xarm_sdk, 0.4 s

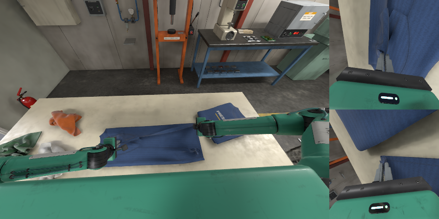R 508 -244 852, 57 0 -82, -82 1 -57, 5. L 395 266 878, 61 -1 -80, -80 1 -61, 4. Base. Head -3 52. Camera 130 -4 1525, 62 -3 -79, -5 -100 0
right.set_servo_cartesian([507.7, -243.8, 852.2, -145.4, 0.1, -90.6])
right.set_gripper_position(39)
left.set_servo_cartesian([395.0, 265.7, 878.0, -142.7, 0.0, -90.6])
left.set_gripper_position(29)
base.move(0.0, 0.0, 0.0)
head.move(-2.9, 51.6)

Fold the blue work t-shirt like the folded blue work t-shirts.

right.set_servo_cartesian([502.8, -243.4, 847.4, -146.4, 0.1, -90.6])
left.set_servo_cartesian([387.8, 266.3, 867.1, -141.3, -0.1, -90.6])
left.set_gripper_position(30)
base.move(0.1, 0.0, 0.0)
head.move(-3.0, 51.5)
